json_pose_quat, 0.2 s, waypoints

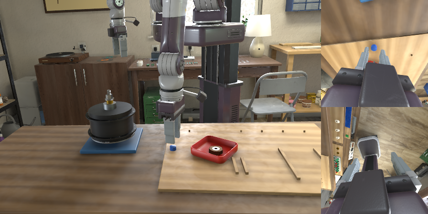R 317 -148 247, 0 0 -100, 0 -100 0, 94. L 359 419 54, 0 -1 -100, -77 -63 0, 33. Base. Camera 726 1093 412, -41 -85 -32, -89 45 -4
{"right": {"position": [0.317, -0.148, 0.247], "rotation": [0.000, 1.000, 0.000, -0.001], "gripper": 0.094}, "left": {"position": [0.359, 0.419, 0.054], "rotation": [0.003, 0.904, -0.428, 0.001], "gripper": 0.033}, "base": [0.000, 0.000, 0.000]}

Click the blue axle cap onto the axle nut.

{"left": {"position": [0.360, 0.418, 0.054], "rotation": [0.004, 0.904, -0.428, 0.001]}}
